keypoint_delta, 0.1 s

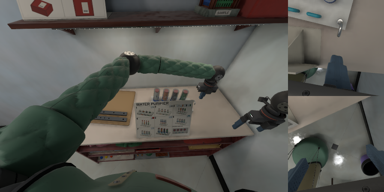R 532 503 236, 0 100 0, 99 0 -12, 110. L 415 558 500, 0 100 0, 100 0 -7, 0. Base. Head 7 47. Camera 819, 0 74 68, 100 1 0

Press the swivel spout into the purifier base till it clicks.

R500501501 L500501501505501500496501500 B500500500
